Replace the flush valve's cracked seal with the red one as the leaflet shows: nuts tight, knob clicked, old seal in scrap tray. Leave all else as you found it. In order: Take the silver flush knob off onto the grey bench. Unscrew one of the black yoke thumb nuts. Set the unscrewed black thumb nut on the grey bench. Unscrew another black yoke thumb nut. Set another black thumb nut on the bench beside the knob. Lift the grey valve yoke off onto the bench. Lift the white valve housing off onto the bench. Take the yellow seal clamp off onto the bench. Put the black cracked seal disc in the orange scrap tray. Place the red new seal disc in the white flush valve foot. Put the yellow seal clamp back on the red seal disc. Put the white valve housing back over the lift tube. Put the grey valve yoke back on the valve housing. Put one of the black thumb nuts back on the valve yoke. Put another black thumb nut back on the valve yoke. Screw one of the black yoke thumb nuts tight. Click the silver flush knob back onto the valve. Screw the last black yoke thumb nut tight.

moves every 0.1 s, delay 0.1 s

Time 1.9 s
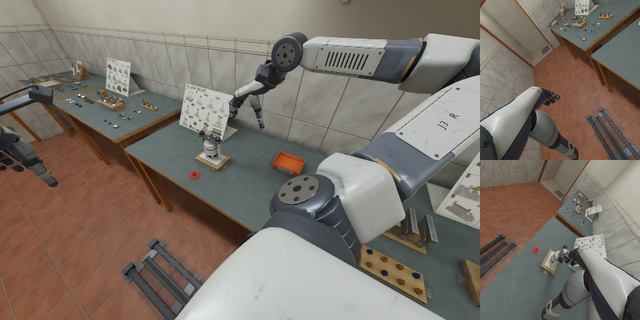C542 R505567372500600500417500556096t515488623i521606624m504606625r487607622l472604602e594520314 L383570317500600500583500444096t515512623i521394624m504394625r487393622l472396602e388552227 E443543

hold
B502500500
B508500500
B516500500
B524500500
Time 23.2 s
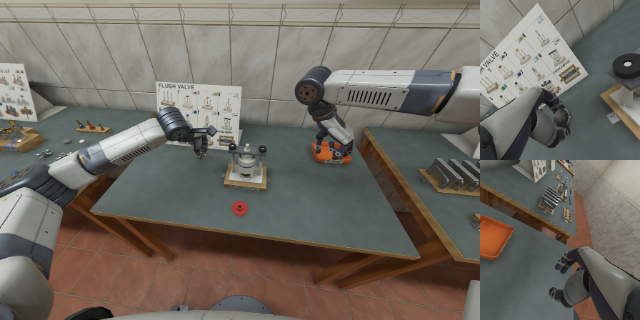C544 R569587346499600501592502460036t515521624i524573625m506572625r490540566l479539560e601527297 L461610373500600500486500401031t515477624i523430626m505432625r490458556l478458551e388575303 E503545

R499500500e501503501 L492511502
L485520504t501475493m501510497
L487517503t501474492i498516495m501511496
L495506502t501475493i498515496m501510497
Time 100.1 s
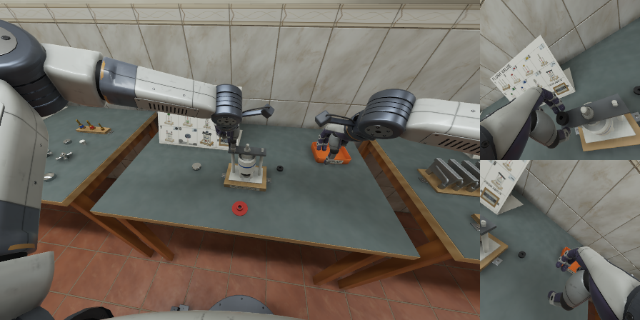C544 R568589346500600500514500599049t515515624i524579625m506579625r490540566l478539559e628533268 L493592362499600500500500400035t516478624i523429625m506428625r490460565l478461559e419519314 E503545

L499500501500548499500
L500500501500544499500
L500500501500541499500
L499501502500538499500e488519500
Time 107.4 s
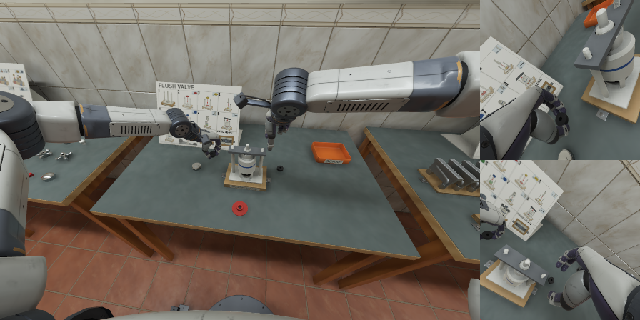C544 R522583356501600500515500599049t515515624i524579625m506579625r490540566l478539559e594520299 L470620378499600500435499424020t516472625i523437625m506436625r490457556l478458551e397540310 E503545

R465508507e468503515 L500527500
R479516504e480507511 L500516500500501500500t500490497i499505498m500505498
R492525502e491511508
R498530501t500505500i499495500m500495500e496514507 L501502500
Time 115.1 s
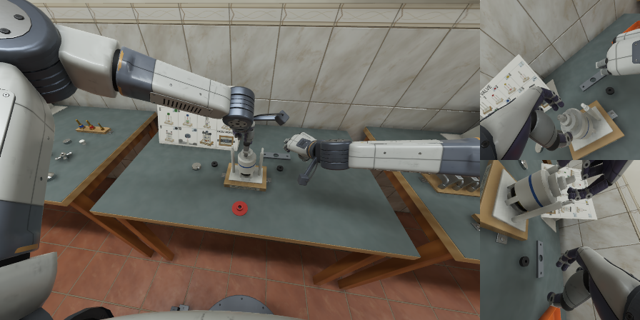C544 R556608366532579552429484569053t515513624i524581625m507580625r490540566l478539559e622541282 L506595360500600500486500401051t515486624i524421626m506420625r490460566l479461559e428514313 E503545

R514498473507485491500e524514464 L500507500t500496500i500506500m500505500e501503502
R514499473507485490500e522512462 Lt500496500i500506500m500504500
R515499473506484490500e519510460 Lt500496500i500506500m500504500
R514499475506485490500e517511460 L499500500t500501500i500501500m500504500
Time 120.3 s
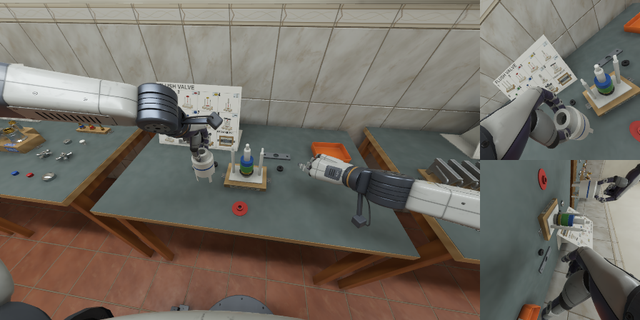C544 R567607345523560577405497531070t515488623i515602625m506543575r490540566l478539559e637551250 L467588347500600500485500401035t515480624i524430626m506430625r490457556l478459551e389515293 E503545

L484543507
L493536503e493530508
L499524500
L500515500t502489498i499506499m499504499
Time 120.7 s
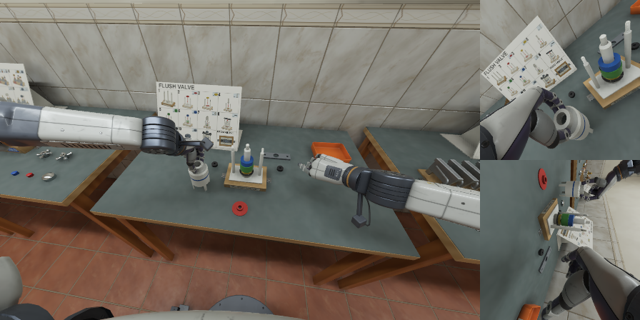C544 R567607345524560576405497531070t515488623i515602625m506543575r490540566l478539559e637551250 L461605349500600499485499401035t515480624i524430626m506430625r490457556l478459551e384529296 E503545

L500506500t501496500i500502500m500501500
Lt500501500i500499500m500499500
Lt500503500i500497500m501497500
Lt500505500i500495500m500495500
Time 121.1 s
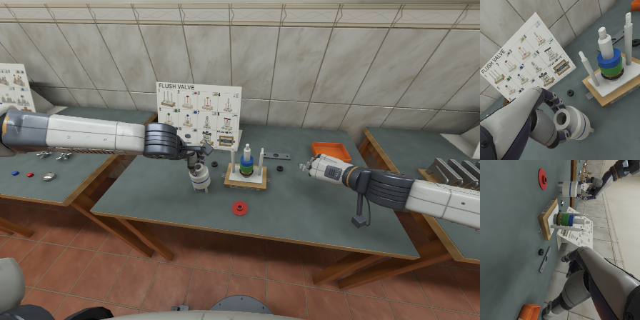C544 R567606345524560577405497531070t515488623i515602625m506543575r490540566l478539559e637551250 L461607349500600500486500401038t515481625i524429626m506429625r490457556l478459551e383532297 E503545

Lt500510500i500487500m500489500r500502503l500501503
Lt500506500i500487499m500491500r500501503
Lt500502500i499489499m500495500r500502506l501502506
Li500499500r500500504l500501503
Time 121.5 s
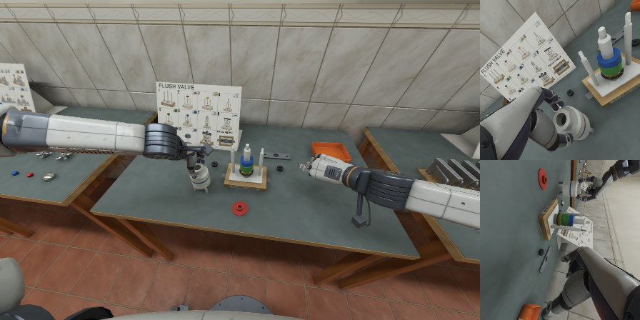C544 R567607345524560576405497531070t515488623i515602625m506543575r490540566l478539559e637551250 L461607349500600500486500401057t515489625i524416625m506419625r490458559l478460553e383532297 E503545

Li500503500r500500504
Lr500500502l500500502
Lr500500502
L500498500t500495500i500505500m500505500r500501503l501500503
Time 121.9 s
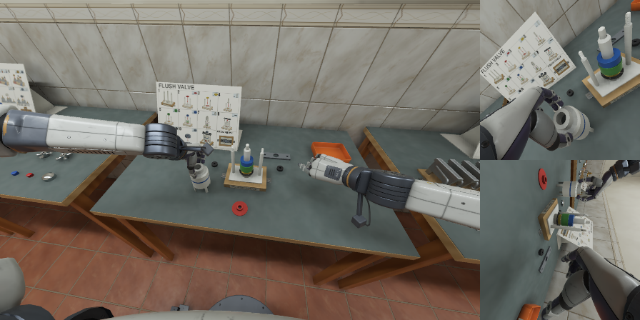C544 R567607345524560576405497531070t515488623i515602625m506543575r490540566l478539559e637551250 L461607349500600500486500401055t515488625i524417625m506418625r490459564l478461557e383532297 E503545

L500486500r500501502
L502472501i500505500m500505500
L513463503t500496500i500505500m500505500
L527462507t500496500i500505500e520475509
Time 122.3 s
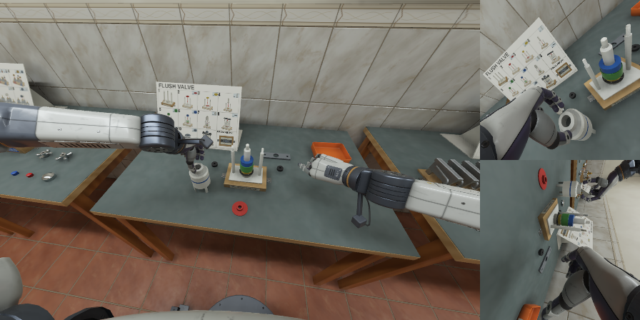C544 R567606345524560577405497531070t515488623i515602625m506543575r490540566l478539559e637551250 L462600349500600500486500401045t515484625i524423625m506424625r490460566l479461559e383530296 E503545

L541469510t500498500i500501500m500501500e534475519
L549475513t500493499i500503500m500503500r500500498l500500499e543478525
L553482514t500497499i500501500m500501500r500500499l500501500e547483526
L554485514t500493499i500504500m500504499r500500498l500500499e549486524
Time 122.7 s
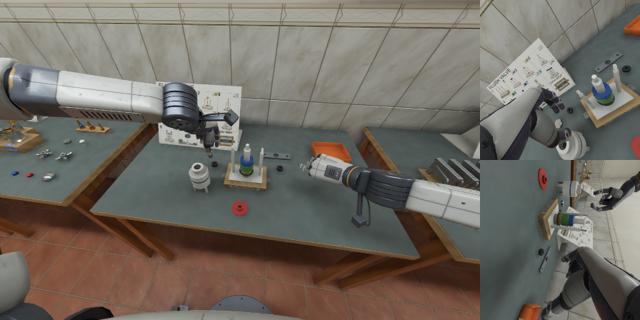C544 R567607345524560576405497531070t515488623i515602625m506543575r490540566l478539559e637551250 L479588353500600500486500401036t515478624i524427625m506428625r490460565l479461559e395521302 E503545

L554489514t500503500i500499500m500499500r500500501l500500501e551491522
L553492514e550495519
L542502511e539501515
L528512507e527506512
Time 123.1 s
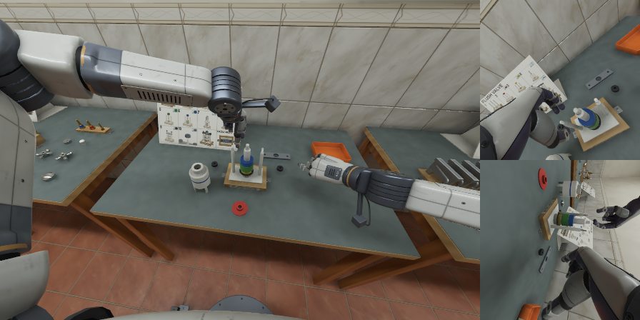C544 R567606345524560576405498531070t515488623i515602625m506543575r490540566l478539559e637551250 L501583359500600499486499401037t515479624i524427625m506428625r490460566l478461560e416516311 E503545

L512525504e514511510
L503533501t500496500i500504500m500504500e506515509
L499528500e502512506
L499518500i500504500m500504500
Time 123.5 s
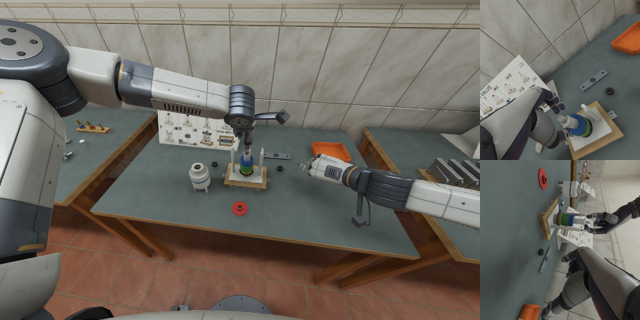C544 R567606345524560576405498531070t515488623i515602625m506543575r490540566l478539559e637551250 L506594360500600499486499401034t515478624i524428625m506429625r490460566l478461560e425520316 E503545

L500508500t500497500i500504500m500504500
Li500504500m500504500
Lt500497500i500504500m500504500
L500500500t500497500i500504500m500504500
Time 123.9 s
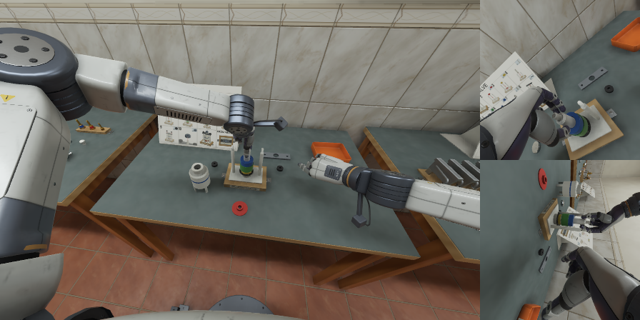C544 R567606345524560577405497531070t515488623i515602625m506543575r490540566l478539559e637551250 L506597360500600500486500401026t515475624i524434625m506434625r490460566l478461560e425522317 E503545

Li500504500m500504500
Lt499497500i500504500m500504500
Lt499497500i500504500m500505500
Lt500499500i500501500m500501500
Lt501493498i499503499m500503498r500500499l501500499
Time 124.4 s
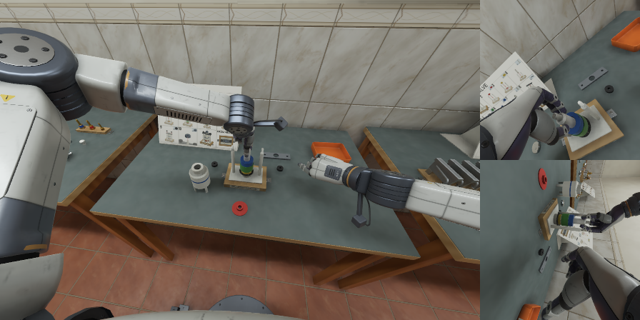C544 R567606345524560576405497531070t515488623i515602625m506543575r490540566l478539559e637551250 L506597360500600500486500401019t515472624i524438626m506438626r490460566l478461560e425522317 E503545

Lt501488497i499505498m500505497r500500497l501500497
Lt501487496i499506498m500506497
Lt501486497i499507498m499507498r500500497l501500497
Lt501487497r500500497l501500497
L500500500
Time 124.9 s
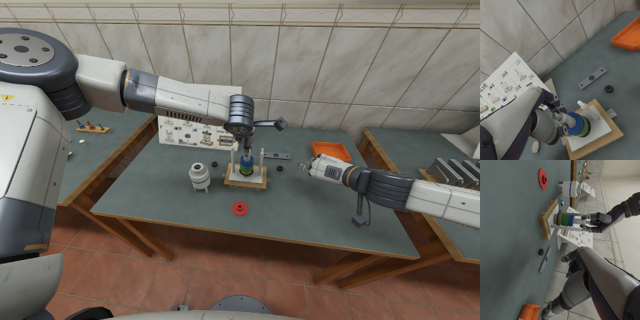C544 R567606345524560576405497531070t515488623i515602625m506543575r490540566l478539559e637551250 L506597360500600500486500401017t515470624i524438625m506439625r490460562l479461556e425522317 E503545

Lr500500497l500500498
hold
Li499508498m500506497r500499497l500499498
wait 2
Rt500511501i500493500 L500487500i498507498r499499498l500499499
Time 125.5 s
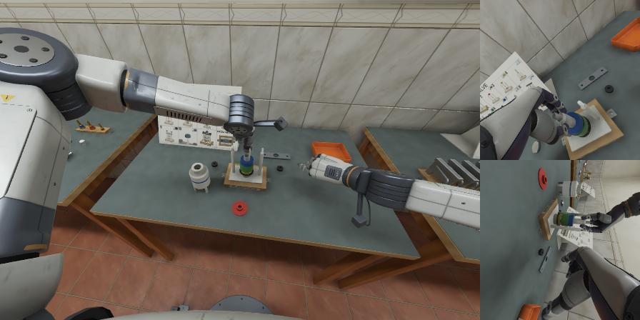C544 R567606345524560576405497531070t515488623i515602625m506543575r490540566l478539559e637551250 L506597360500600500486500401016t515471624i524439625m506440625r491459558l479460552e425522317 E503545

Rt500516501i500488500 L500474500
Rt500514501i500488500 L500461500t501489497m500505498r499499499
Rt500512500i500488500 L500457499i499507498r500498499l500499499e496480489
Rt500503500i500497500 L500454500e497479488
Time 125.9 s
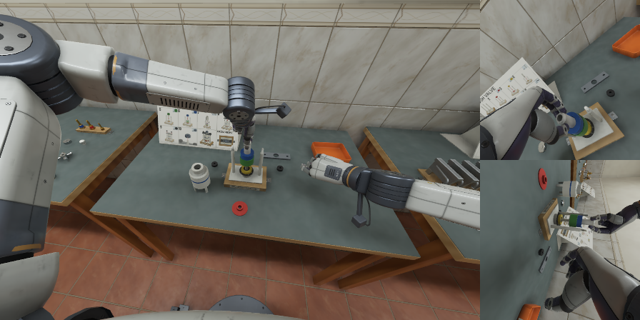C544 R567606345524560576405497531048t515503624i515590625m506543575r490540566l478539559e637551250 L506586360500600500486500401017t515471624i524438626m506440625r490458556l479459551e424519315 E503545

R498501500t500507500i500493500m500500498r500500499l500500499 L500455500i499506498e498481489
R487503499500499500500i500495500m500500499r500500499l501500500 L500457500e499484490
R473506498500498500500r500499500 L498460500
R459509497500497500500t500503500m500500501r500500501 L488469501
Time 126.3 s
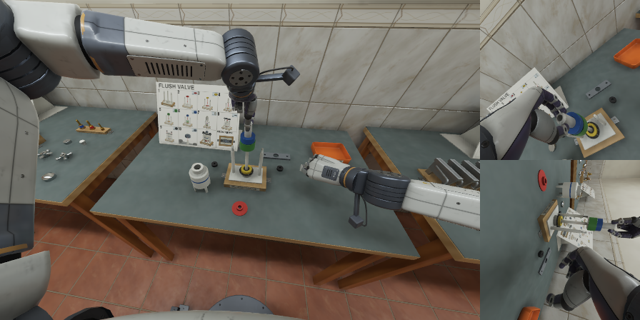C544 R563607345523560577405497530037t515511625i515581625m506543573r490540565l479539559e637551252 L506567360500600500486500401017t515471624i524438626m506440625r490457556l478458551e423511310 E503545

R450510497500497500500t500503500i500496500m501500500r500501500 L475480501
R445511497500496500500t500502500i500499500m500500501r500501500e478506551 L460490501
R444512497500496500500t500503500i500496500m500500499e473506553 L450496500
R445511496500496500500t500500499i500502500m500500501 L445501500
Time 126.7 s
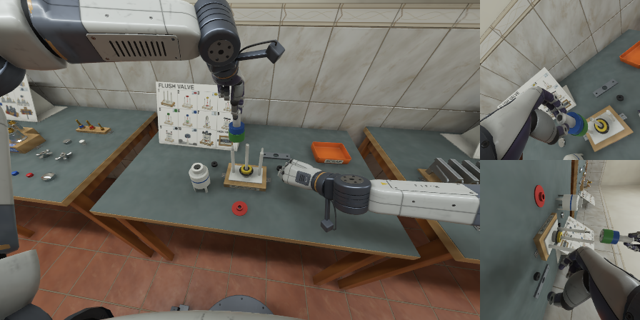C544 R543612344519560578403497526033t515514625i515579625m506543574r490541566l479539559e630553270 L494560360500600500486500401017t515471624i524438626m506440625r490457556l478458551e414509306 E503545

R446511496500496500500t500499500i500502500 L445503500e455511479
R446512497500495500500 L445504500e456514477
R447512499500494500500 L445503500e459516476
R449511503500495500500m500500499 L445503501e461518476
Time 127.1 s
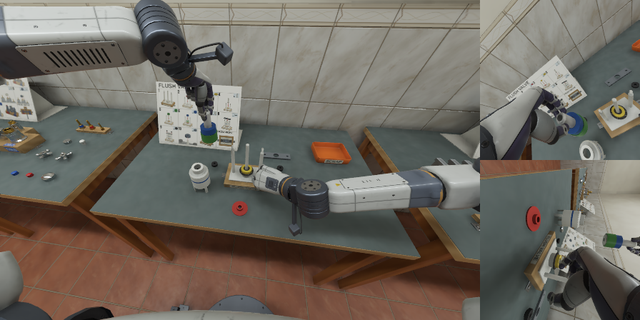C544 R520617343514560579402498520034t515513624i515580625m506543575r490541566l479539559e616558290 L471561361500600500485500401017t515471624i524438626m506440625r490457556l478458551e395514298 E503545

R456511507500496500500 L447503500e465517475
R472508515 L455503500m501504499
R489505521 L466503500
R500503525 L483501500
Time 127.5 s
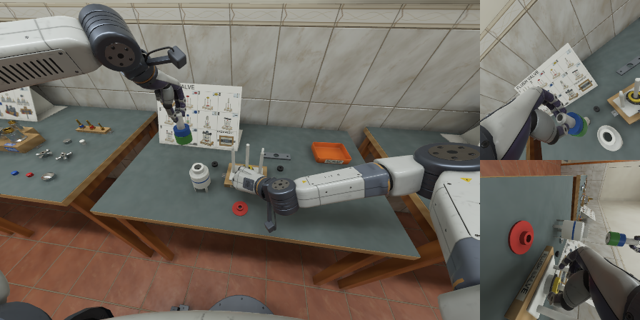C544 R505620348511560579401498515034t515513624i515580625m506543574r490541566l479539559e602562302 L451562361500600500486500401017t515471624i524438626m506439625r490457556l478458551e381521289 E503545

R503502525t500505500i500495500 L495500500
R504502521
R503501514t500505500i500495500
R501501507t500504500i500495500
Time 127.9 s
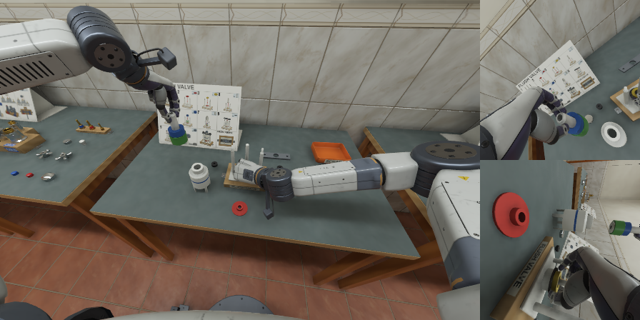C544 R506621357511560579401498515028t515517625i515576625m506543574r490541566l479539559e600562303 L448562361500600500486500401017t515471624i524438626m507439626r490457556l478458551e378523286 E503545

Rt500499500i500495500
Rt500499500i500499500
R500500500t501505499i501496499
Rt501510498i501492498m500500497r500500497l500500498
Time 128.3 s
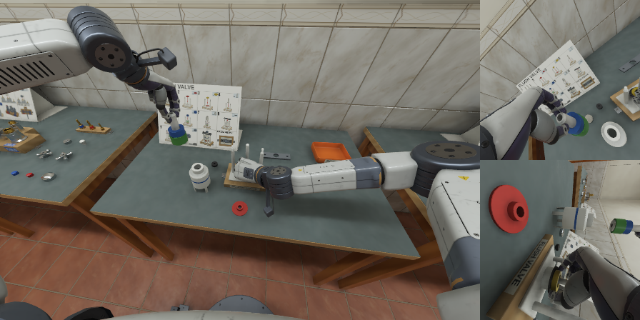C544 R506621358511560579401498515027t514517625i515573626m506543574r490541566l479539559e600562303 L448562361500600500486500401017t515471624i524438626m507439626r490457556l478458551e378523286 E503545

Rt501513498i501489498
Rt501511498m500500497r500500497l500500497
R500493500t501510499m500500497r500500497
R500481500t501506499i501493499m500500497r500500497l501501498e500482501 Lt502490497m499505497
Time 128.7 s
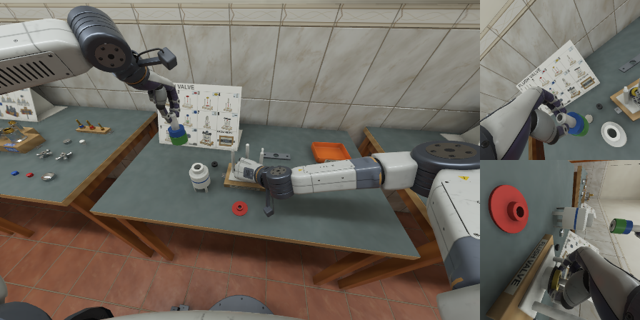C544 R506621358511560579401498515024t514519624i515572625m506543571r490541563l479539557e600562303 L448562361500600500486500401017t515471624i524438626m507439626r490457556l478458551e378523286 E503545

R500470500t500504500i500496500m500500497r500500497l501501498e501472500 Le500500500
R500464500t500503500m500500497r500501498l500501498
R500461500m500501499
R500460500 L500500500
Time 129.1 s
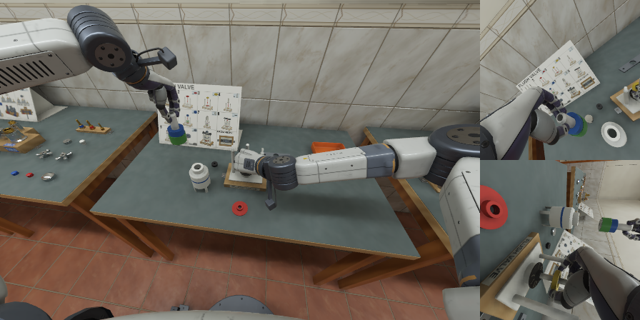C544 R506609358510560579401498515025t515518624i515572626m506543567r490541560l479541554e601552303 L448562361500600500486500401017t516471624i524438625m506440625r490457556l478458551e378523286 E503545

R500461500
R500462500e499467494
R500462500e501466492
R500464500e501468491
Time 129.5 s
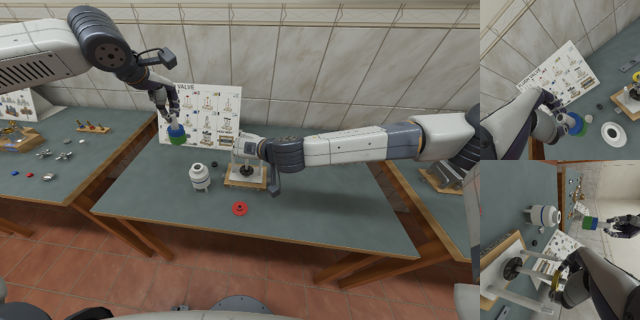C544 R506593358510560579401498515025t515518624i515572626m506544567r490541559l479541554e602540301 L448562361500600500486500401017t516471624i524438625m506440625r490457556l478458551e378523286 E503545

R510472497
R525484493500501500500
R540497488500503500500
R550506485500504500500
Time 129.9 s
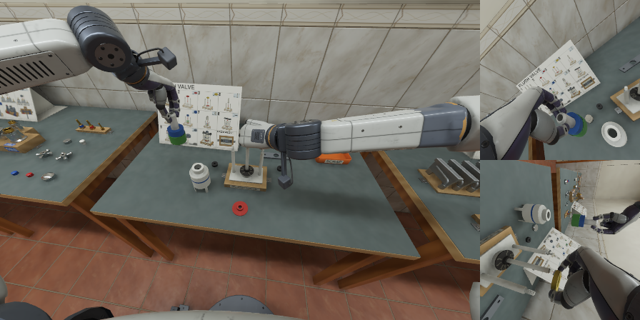C544 R512583356511560579401498516025t515518624i515572626m506544567r490541559l479541554e606530295 L448563361500600500486500401017t516471624i524438625m506440625r490457556l478458551e379523286 E503545

R553514484500505500500 Lt500490497i499507498m500503499
R552520484500504500500e539519460
R547528485500504500500e532522463
R541536488500504500500
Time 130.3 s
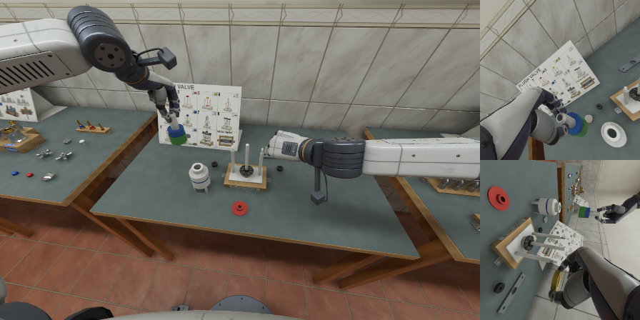C544 R534589349516560579402497522025t515518624i515572626m506544567r490541559l479541554e622537280 L448562361500600500486500401017t515471624i524439625m506439625r490457556l478458551e378523286 E503545

R532545491499504499500
R521552494499504499500
R511556497500504500500
R504559498500504500500e496537508
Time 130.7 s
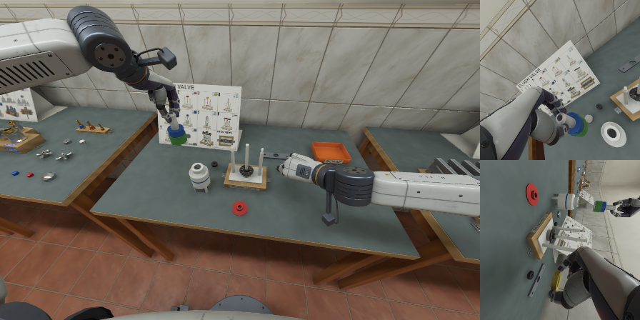C544 R546609346520560577404498527025t515518624i515572626m506544567r490541559l479541554e630549270 L448562361500600500486500401017t515471624i524439625m506439625r490457556l478458551e378523287 E503545

R501554499500503500500e493533510
R500547500500502500500e494528508
R500535500e494523505
R499522500500501500500e496514504
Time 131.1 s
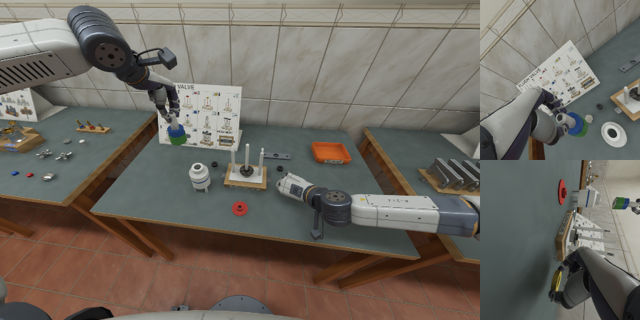C544 R547630345523560576405498531025t515518624i515572626m506544567r490541559l479541554e628563273 L448562361500600500486500401017t515471624i524439625m506439625r490457556l478458551e378523286 E503545

R500511500t500502500i500498500r500500501e498506502
Rt499500500i500499500r500500499e500500501
Rt500498500i500502500r500500499
R500500500t501495500i500504500r500500499
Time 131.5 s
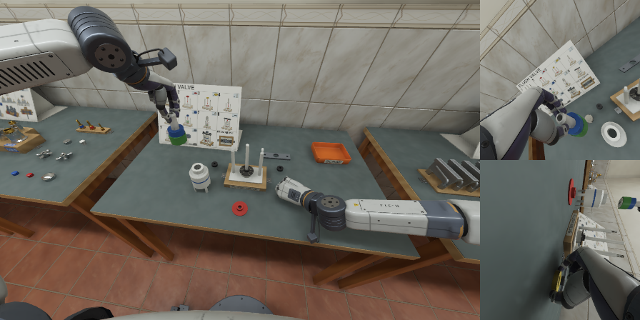C544 R547634345524560576405498532026t513518624i515573626m506544567r490541559l479541554e627567275 L448563361500600500486500401017t515471624i524439625m506439625r490457556l478458551e378523287 E503545

Rt502492500i500510500m500500502r500500502l500500501
Rt502492500i500508500m500499504l500498503
Rt503493500m500499505
Ri500500499m500500504r500500502l501499503
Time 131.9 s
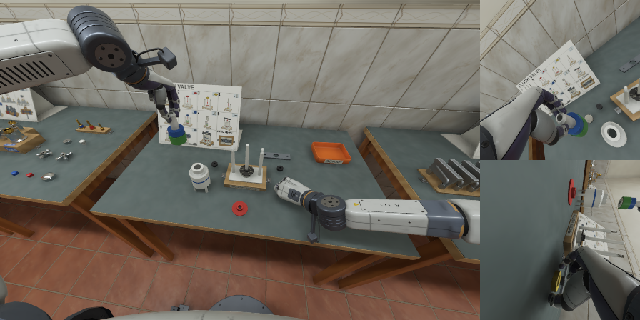C544 R546634345524560576405498532037t514510624i515582626m506544570r491541561l478539556e627567275 L448562361500600500486500401017t515471624i524439625m506439625r490457556l478458551e378523286 E503545

Rt503497500m500500503
Rr499500502l500500502
Rt503499500r499500502
Rt503500500m500500501l500500502
R500494500t501512500i500488500r500499503
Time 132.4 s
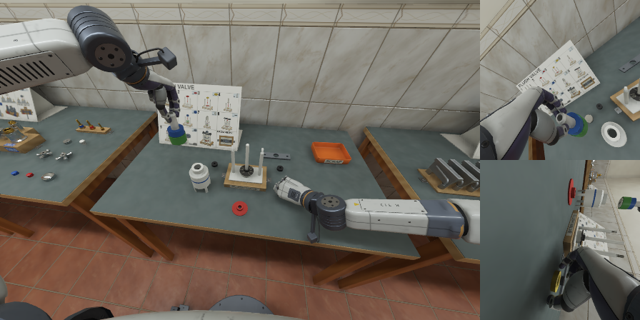C544 R546634345524560576405498532039t514508624i515581625m506543574r490541564l478539559e627567275 L448562361500600500486500401017t515471624i524439625m506439625r490457556l478458551e378523286 E503545

R500483500
R492475500501499500500t500512500i501490500
R479475498t500509500
R464480497500497500500t500501500i500497500m500500499r500500499l500500499 Lt502490498
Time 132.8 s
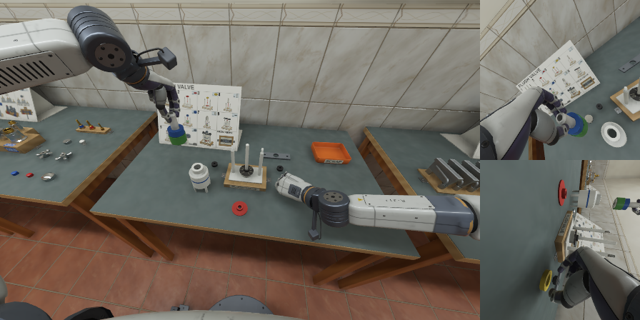C544 R544627345523560577405498531021t515521624i515569625m506543574r490540566l479539560e627564275 L448562361500600500486500401017t515471624i524439625m506439625r490457556l478458551e378523287 E503545

R452485496500494500500t500501500i500499500m499500500r501500500e476494535
R445489496500492500500t500502500i500498500r500500499e468496540
R443492496500492500500t500507499i500494499m500500498r500500498l501501498e464498540
R445494499500493500500t500502500i500499500m501500500r499500500l501500500
